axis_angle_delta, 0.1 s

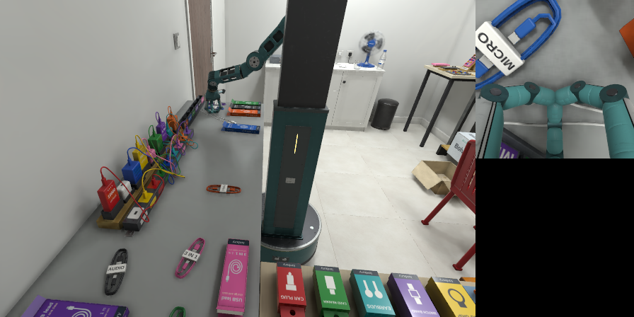R 242 471 -1, 1 0 -100, -94 -35 -1, 0, tips 0 -8 137, 7 4 137, -7 4 137. Base. Camera -1215 177 580, 85 8 -53, 10 -99 1

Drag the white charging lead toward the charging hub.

position: -0.2 -0.1 0.8; rotation: -0.95 0.31 0.03 0.3; gripper: 0.0; thumb: 0.0 0.9 -0.7; index: -1.3 -0.7 -1.0; middle: 1.1 -0.6 -0.9
